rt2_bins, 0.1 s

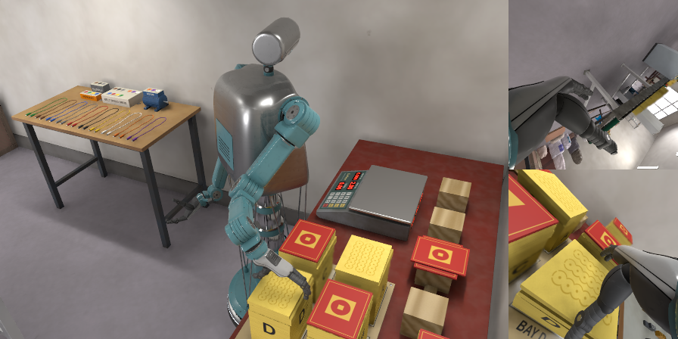R -221 -590 978, 0 -2 -100, 62 -78 2, 96, tips 15 -36 107, 21 129 107, 4 129 109. L -379 236 740, -92 2 39, 39 1 92, 96, tips 15 12 123, 21 -106 124, 4 -106 125. Base. Camera -570 -1356 1933, 30 78 -54, 91 -40 -7

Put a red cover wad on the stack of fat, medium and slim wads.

0 128 128 129 128 128 128 0 128 128 128 128 128 128 128 128 128 128 128 128 128 128 128 0 128 128 128 128 128 128 128 128 128 128 128 128
